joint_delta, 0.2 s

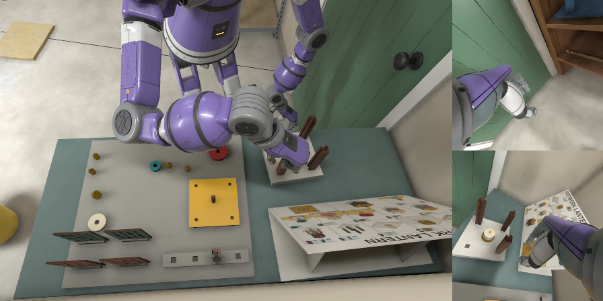R joints 75 29 -40 107 61 -87 0, 505 -46 1004, 0 -2 -100, 58 82 -2, 19, tips 15 23 124, 15 71 125, 7 43 74, -10 40 66. L joints 31 35 -96 62 -17 -55 158, 168 302 471, -5 -6 -100, -64 -77 8, 40, tips 15 -19 124, 21 -74 125, 4 -74 125, -12 -75 122. Torso joints 450. Base. Camera 682 -299 1572, -41 22 -89, 43 90 2

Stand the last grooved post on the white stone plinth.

R488526520509461502564499t500499500i500500500m500500500r500500500 L500500500500500500500501t500500500m500500500r500500500 B500500500
